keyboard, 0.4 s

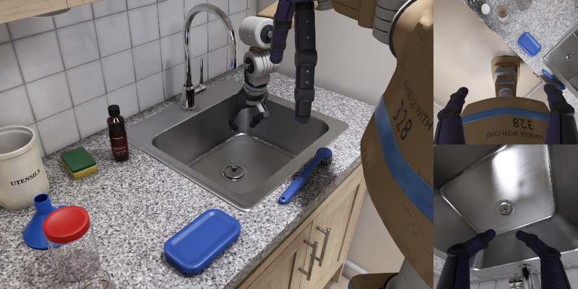R 84 601 973, -11 95 30, -94 0 -34, 34, tips 0 -26 146, 0 25 146. L 83 195 419, 0 100 0, -5 0 100, 126, tips 0 75 146, 0 -74 147. Camera 832, 0 57 82, 100 -1 0

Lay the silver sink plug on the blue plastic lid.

R> f14 L> f15 s1
